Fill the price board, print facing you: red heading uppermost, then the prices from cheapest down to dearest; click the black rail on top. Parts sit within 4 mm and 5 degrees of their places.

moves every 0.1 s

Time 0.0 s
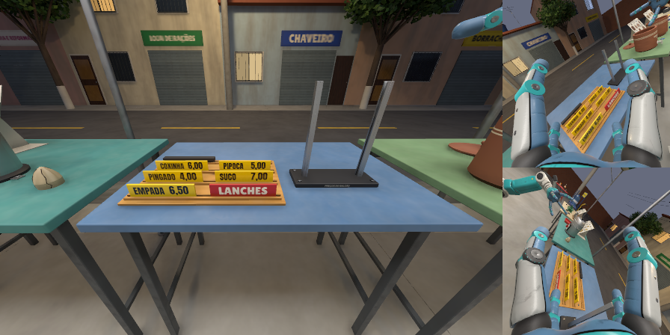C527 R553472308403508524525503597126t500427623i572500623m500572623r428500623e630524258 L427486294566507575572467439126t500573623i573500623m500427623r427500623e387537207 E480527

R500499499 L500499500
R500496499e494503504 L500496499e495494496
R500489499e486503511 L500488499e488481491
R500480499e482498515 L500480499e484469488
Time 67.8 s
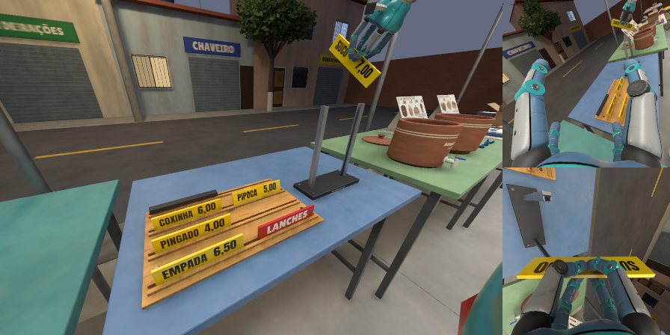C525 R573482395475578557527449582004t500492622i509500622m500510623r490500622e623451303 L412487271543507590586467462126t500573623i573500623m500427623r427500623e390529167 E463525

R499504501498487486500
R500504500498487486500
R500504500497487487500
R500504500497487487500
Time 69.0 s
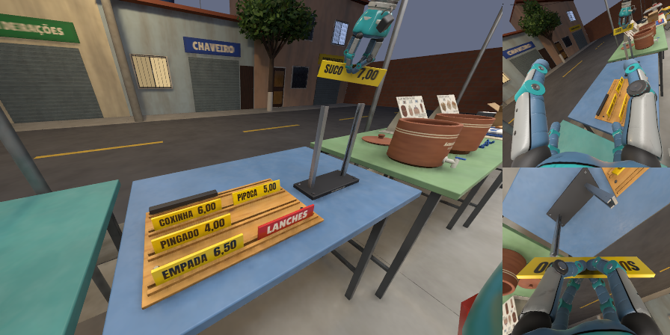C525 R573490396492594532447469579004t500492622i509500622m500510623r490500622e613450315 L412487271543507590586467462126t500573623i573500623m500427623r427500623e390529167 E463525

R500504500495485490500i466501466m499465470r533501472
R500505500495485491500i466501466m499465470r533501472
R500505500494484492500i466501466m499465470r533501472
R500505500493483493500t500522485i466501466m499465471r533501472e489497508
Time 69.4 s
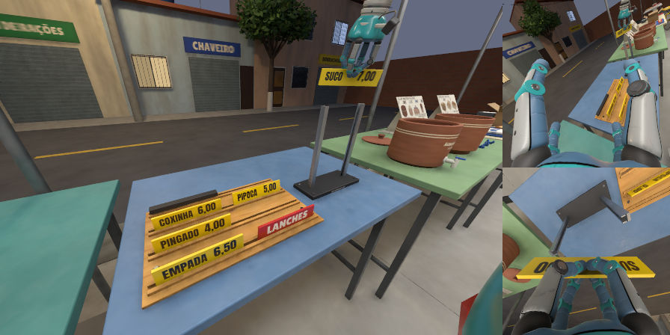C525 R573493396498597523427483566004t500492622i509500622m500510623r490500622e609450319 L412487271543507590586467462126t500573623i573500623m500427623r427500623e390529167 E463525

R500505500493483494500i466501466m499465471r533502472
R499504500494484494500i466501466m499465471r533502472
R500506500494484493500i466501466m499465470r533502472
R500506500494483493500i466501466m499465470r533502472
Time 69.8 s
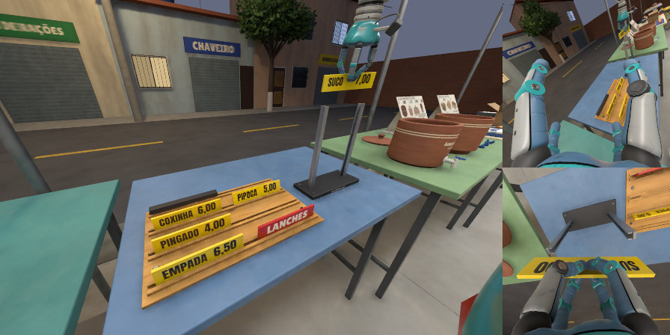C525 R573496396503599513412496547004t500492622i509500622m500510623r490500622e604449323 L412487271543507590586467462126t500573623i573500623m500427623r427500623e390529167 E463525

R500505500494484493500i466501466m499465471r533502472
R500504500495487495500i466501466m499465471r533502472
R500503499496490496500i466501465m499465470r533502472
R500502499498494498500i466501465m499465470r533502472
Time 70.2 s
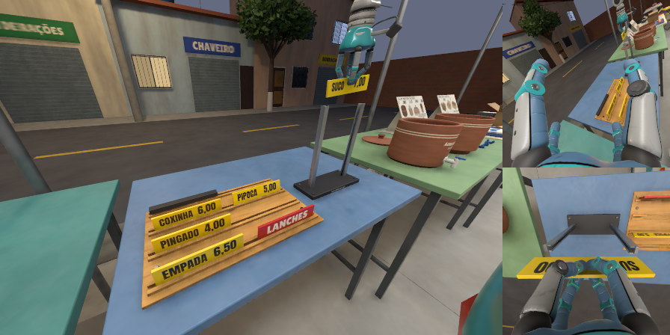C525 R573498395508599507405506530004t500492622i509500622m500510623r490500622e601450326 L412487271543507590586467462126t500573623i573500623m500427623r427500623e390529167 E463525

R500500499499498499500i466501465m499465470r533502472
Ri466502465m499465470r533502472
Ri466502465m499465470r533502472
R501499500i466502465m499465470r533502472
R501505499i466502465m499465470r533502472
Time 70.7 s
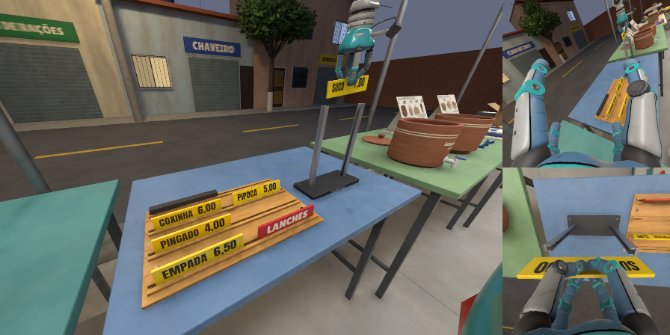C525 R573498396508599506405506529004t500492622i509500622m500510623r490500622e600450327 L412487271543507590586467462126t500573623i573500623m500427623r427500623e390529167 E463525

R502513498501499501500i466502465m499465470r533502472
R502516498i466502465m499465470r533502472
R501515499500500501500i466502465m499465470r533502472
R499512499i466502465m499465470r533502472
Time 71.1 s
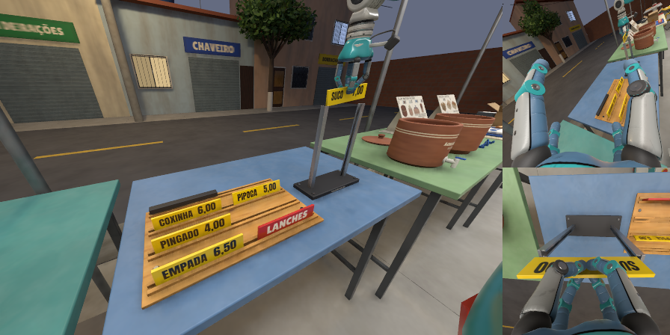C525 R573505395507599507404505529004t500492622i509500622m500510623r490500622e602451326 L412487271543507590586467462126t500573623i573500623m500427623r427500623e390529167 E463525

R497509498500500502500i466502465m499465471r533502472
R499507499498500504500i466502465m499465471r533502473
R502507500497500506500i466502465m499465471r533502473
R502512501497500506500i466502465m499465471r533502473
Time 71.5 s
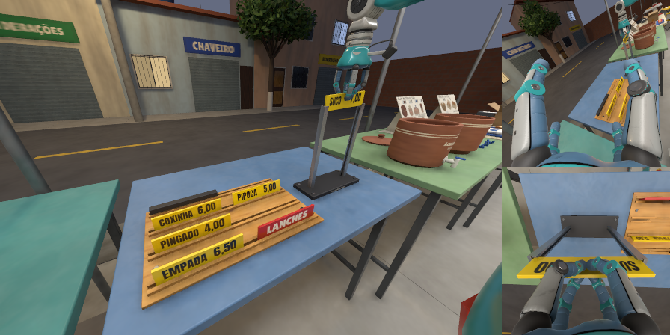C525 R573509395502600504404501529004t500492622i509500622m500510623r490500622e602453327 L412487271543507590586467462126t500573623i573500623m500427623r427500623e390529167 E463525

R503519501498500505500i466502465m499465471r533502472
R502526500i465502465m499465471r533502472
R502532500i465502465m499465471r533502472
R501539500i465502465m499465471r533502472
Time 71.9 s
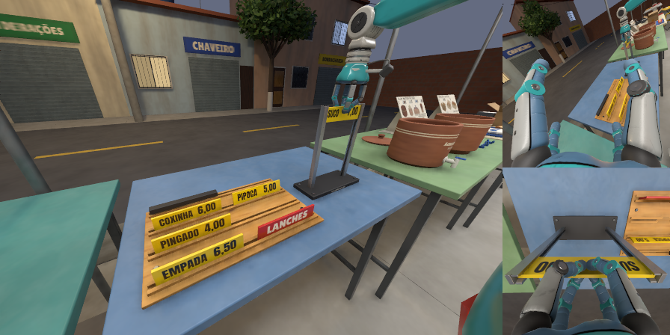C525 R574520395498600502404497529004t500492622i509500622m500510623r490500622e602456327 L412487271543507590586467462126t500573623i573500623m500427623r427500623e390529167 E463525

R501544500i465502465m499465471r533502472e495510506
R501547500i465502465m499465471r533502472
R501547500i465502465m499465471r533502472
R501548500i465502465m499465471r533502472
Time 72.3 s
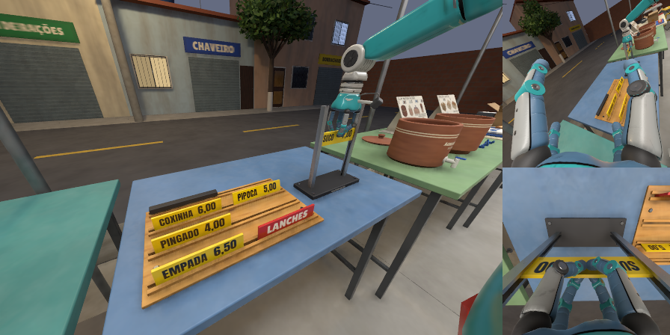C525 R574541395498600502404497528004t500492622i509500622m500510623r490500622e600461331 L412486271543507590586467462126t500573623i573500623m500427623r427500623e390529167 E463525

R501547500i465502465m499465471r533502472
R501547500i465502465m499465471r533502472
R501547500i465502464m499465471r533502472
R501544500i465502464m499465471r533502472e487524508
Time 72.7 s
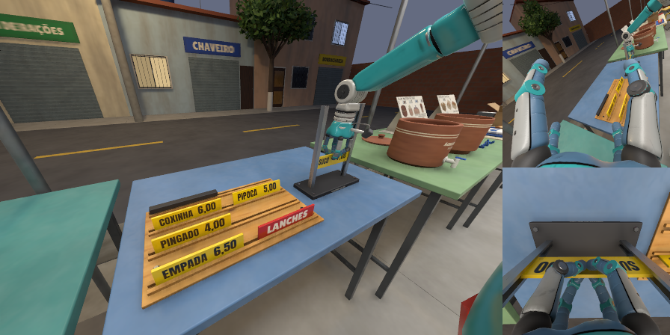C525 R574562395498600502404497528004t500492622i509500622m500510623r490500622e596472334 L412486271543507590586467462126t500573623i573500623m500427623r427500623e390529167 E463525

R501540500t499521485i465502464m499465471r533502472e486524508
R501530500i465502464m499465471r533502472
R501520500t500518489i470502473m499471478r528502479
R501509500t500507496i486501491m499487493r512501493
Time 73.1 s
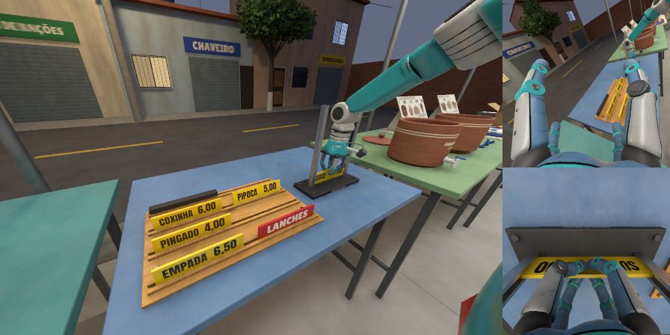C525 R574575395498600502404497528005t500492622i509500622m500510623r490500622e591480336 L412486271543507590586467462126t500573623i573500623m500427623r427500623e390529167 E463525

R501503500t500499500i501500500m500501500r499500500
Rt500498500i502500500m500502500r498500500
Rt500497500i503500500m500503500r497500500
Rt500497500i503500500m500503500r497500500
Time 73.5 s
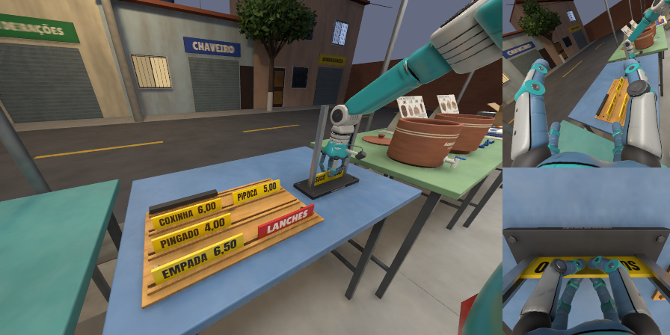C525 R574576395498600503404497529011t500489623i512500623m500513624r487500623e591481336 L412486271543507590586467462126t500573623i573500623m500427623r427500623e390529167 E463525

Rt500488500i512500500m500511499r488500500
R500499499t500481499i517500500m500516499r483500500
Rt500487500i513500500m500512500r488500500
R500491499
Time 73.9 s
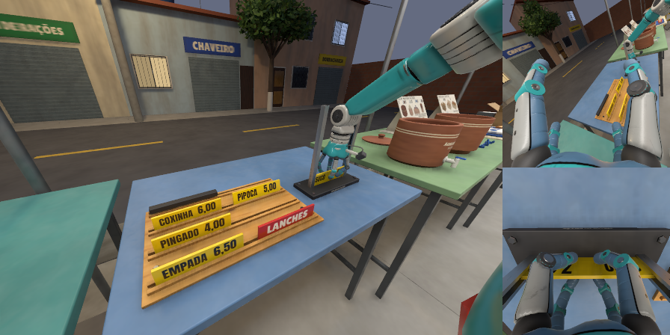C525 R574577395498600502404497529040t500473622i525500623m500526623r473500623e591481336 L412486271543507590586467462126t500573623i573500623m500427623r427500623e390529167 E463525

R500474499
R503462493
R508463478501500500500
R513474463502500501500
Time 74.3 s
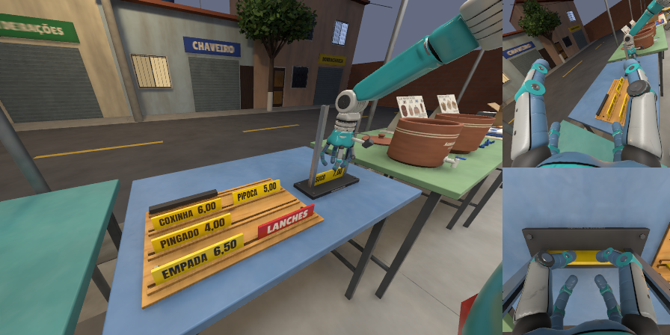C525 R576564391498600503404497529042t500472623i528500623m500528623r472500623e598471333 L412486271543507590586467462126t500573623i573500623m500427623r427500623e390529167 E463525

R513488452503501501500
R505497449504501502500
R487500451505500503500
R471500457506500504500
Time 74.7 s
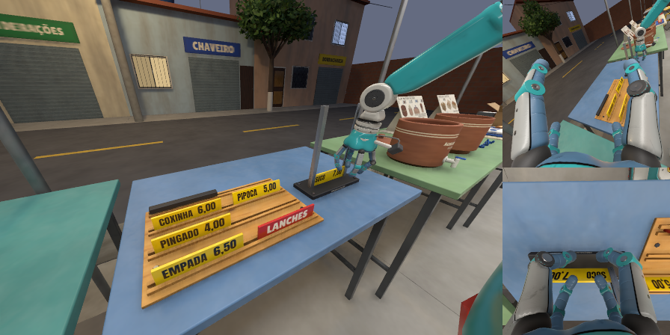C525 R576561371495599510405493529042t500472623i528500623m500528623r472500623e612461321 L412486271543507590586467462126t500573623i573500623m500427623r427500623e390529167 E463525

R458499465507500504500e502494497
R453499470507500504500e493498506
R450499473507500504500e489504511
R451500473506500503500
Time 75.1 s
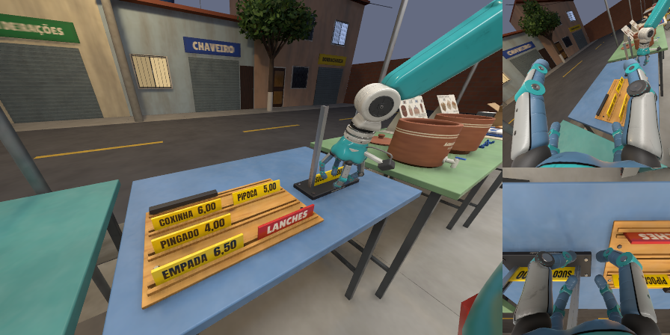C525 R557562358489597520405484527042t500472623i528500623m500528623r472500623e610460322 L412487271543507590586467462126t500573623i573500623m500427623r427500623e390529167 E463525

R452499473505500503500
R452498473504500503500
R452498473503500502500
R452498473
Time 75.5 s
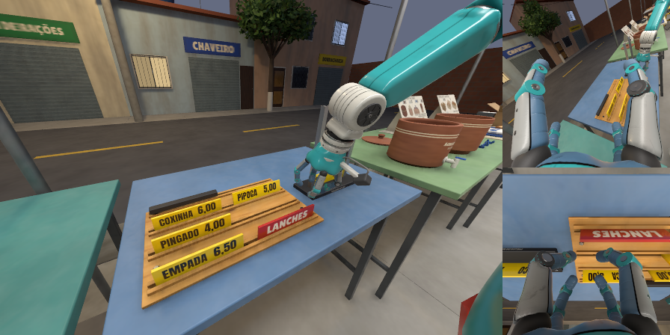C525 R536561346486596526406479526042t500472623i528500623m500528623r472500623e601466330 L412487271543507590586467462126t500573623i573500623m500427623r427500623e390529167 E463525

R451498473
R451498473501501500500e455517523
R452497472e449515520
R452497472501500501500
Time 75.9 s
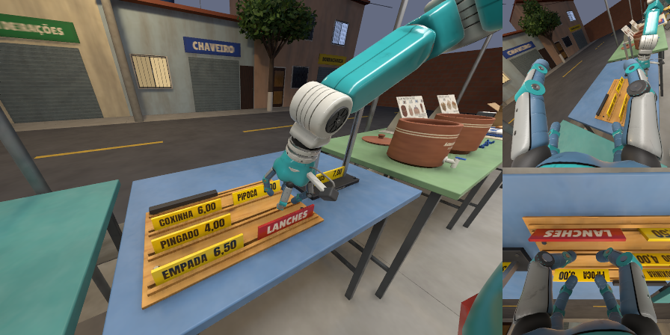C525 R515561334486595527406479526042t500472623i528500623m500528623r472500623e582474340 L412487271543507590586467462126t500573623i573500623m500427623r427500623e390529167 E463525

R452497472
R452498472
R451497472501500501500
R452497472e442512498
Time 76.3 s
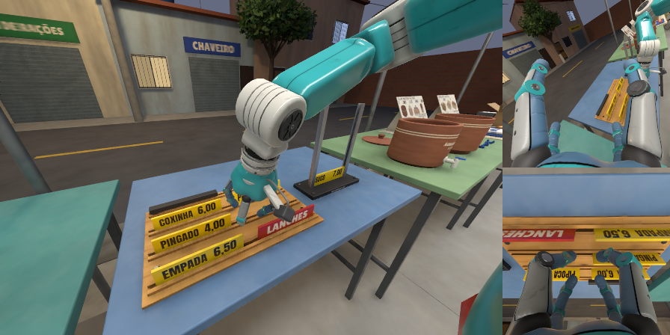C525 R494560323485595528406477526042t500472623i528500623m500528623r472500623e559481343 L412487271543507590586467462126t500573623i573500623m500427623r427500623e390529167 E463525

R453497472
R456498475
R465498479
R476498486501500501500
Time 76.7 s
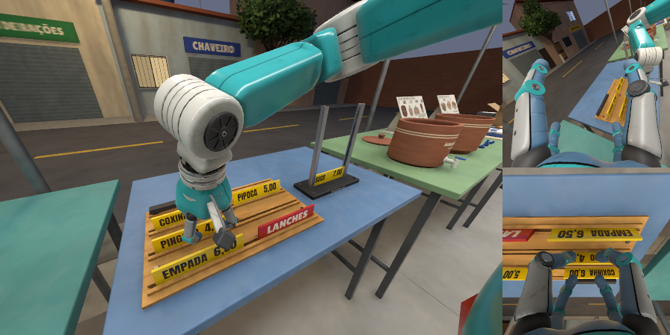C525 R476560312485595529406477526042t500472623i528500623m500528623r472500623e538485339 L412487271543507590586467462126t500573623i573500623m500427623r427500623e390529167 E463525

R489498493
hold
hold
hold
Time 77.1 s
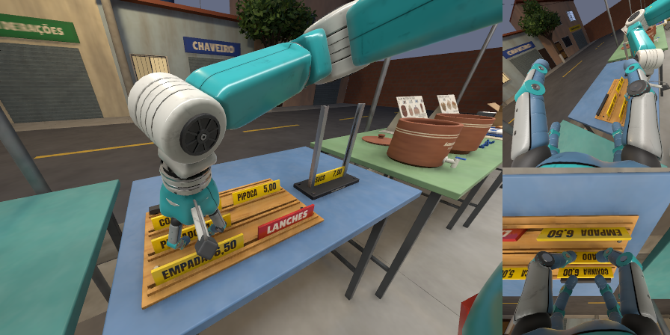C525 R473560311484594530406476526042t500472623i528500623m500528623r472500623e535486338 L412487271543507590586467462126t500573623i573500623m500427623r427500623e390529167 E463525

hold
R503513498
R506528496500499500500t500504500i497500500m500496500r503500500
R506532495i496500500m500495500r504500500
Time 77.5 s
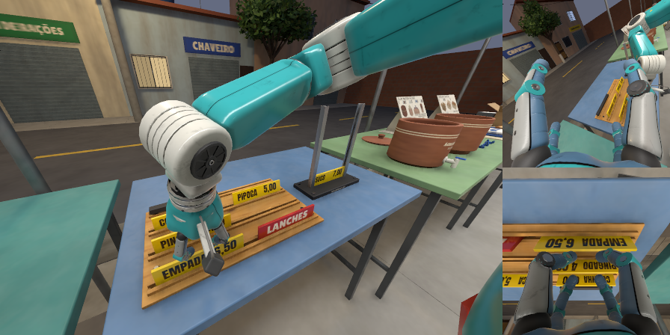C525 R474568310484594529406476525039t500474623i527500623m500526623r473500623e535490338 L412487271543507590586467462126t500573623i573500623m500427623r427500623e390529167 E463525

R504529496t500505500m500495500e498517495
R502524496t500505500i496500500m500495500r504500500
R501518498500500500500t500504500i496500500m500495500r504500500
R501510498t500505500i496500500m500495500
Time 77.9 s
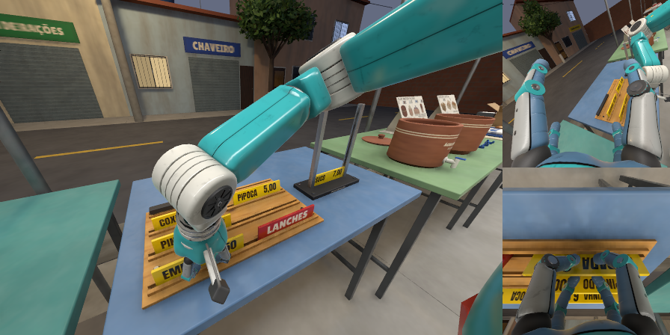C525 R475577309484594529406476525027t500479623i522500623m500520623r478500623e534497336 L412487271543507590586467462126t500573623i573500623m500427623r427500623e390529167 E463525

R501503499t500505500i496500500m500495500r504500500
Rt500505500i496500500m500495499r504500500
Rt500505500i496500500m500494499
Rt500505500i496500500m500495500r504500500
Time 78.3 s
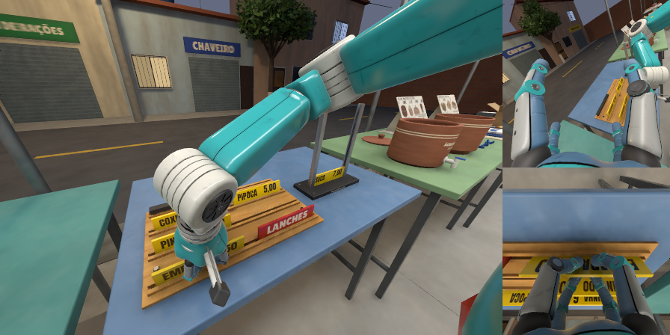C525 R475578308484594529406476525015t500486623i518500623m500514623r481500623e534498336 L412487271543507590586467462126t500573623i573500623m500427623r427500623e390529167 E463525

Rt500505500i496500500m500496500r504500500
Rt500505500i496500500m500496500r504500500
Rt500499500i495500500m500499500r504500500
Ri495500500m500500499r504500500
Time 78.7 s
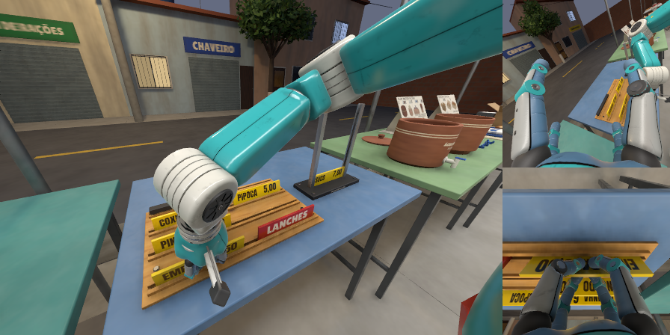C525 R475578308484594529406476525012t500488624i513500623m500513624r486500623e534498336 L412487271543507590586467462126t500573623i573500623m500427623r427500623e390529167 E463525

Rt500499499i495500500m500500499r504500500
Ri499500500r505500500
Rt500505498i493500496m500493497r506500497
R500496500t500515492i478500486m500478487r520500487
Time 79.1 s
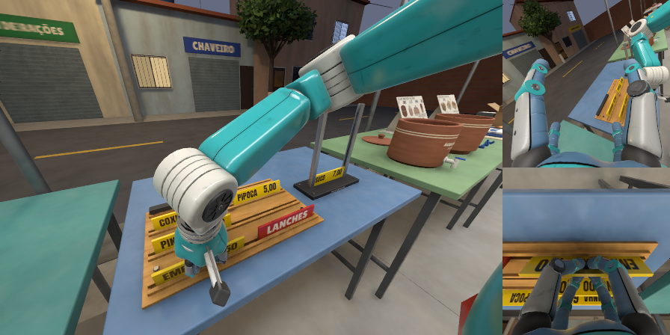C525 R475578308484594529406476525009t500489622i511500623m500512622r489500623e534498336 L412487271543507590586467462126t500573623i573500623m500427623r427500623e390529167 E463525

R500481499t500523484i468500473m500468475r531500474
R501465499t500524482i465500469m500467472r533500471
R503455501t500522483i466500470r531500473
R506452505e508467509
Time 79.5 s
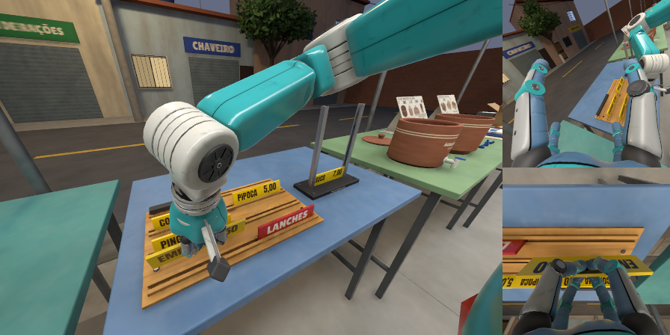C525 R476563309484594529406476525005t500491621i510500622m500510622r490500621e536491338 L412487271543507590586467462126t500573623i573500623m500427623r427500623e390529167 E463525

R511453513
R517456520
R522459526
R524460529
